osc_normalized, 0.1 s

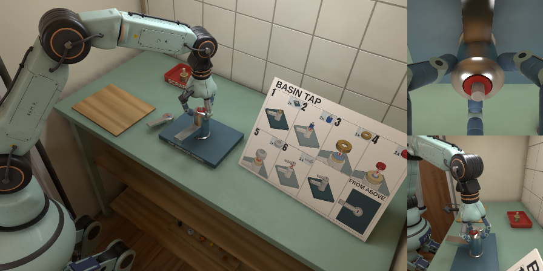R 479 -246 119, 1 -1 -100, 49 87 0, 47, tips 0 -29 145, 28 18 145, -28 16 145. Base. Camera -186 -751 823, 58 43 -69, 60 -80 0

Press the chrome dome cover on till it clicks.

[0.000, 0.000, -0.004, 0.000, 0.000, 0.000, 0.54, 0.000, -0.021, 0.015, 0.025, 0.012, 0.025, -0.024, 0.016, 0.024, 0.000, 0.000, 0.000]
